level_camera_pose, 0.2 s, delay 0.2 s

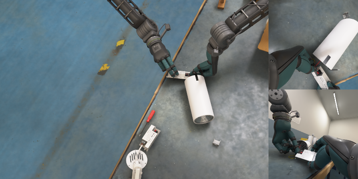R 65 1320 820, 48 63 -61, -1 -69 -72, 34, tips 15 22 124, 23 72 126, 6 71 125, -10 43 56. L 142 1325 805, -82 57 -7, -57 -78 26, 0, tips 15 -41 125, 17 -50 125, 7 -44 68, -10 -41 60. Base. Camera 1352, -7 87 49, 100 8 0
R516830455548563439499431428034t500500500i500500500m500500500r500500500 L536831451418557493443422526000t500500500i500500500m500500500r500500500 B500500500

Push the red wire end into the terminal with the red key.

R517830455548563439499431428019t503529491i499486497m500487495r500499500 L538831451t501492498i501505498
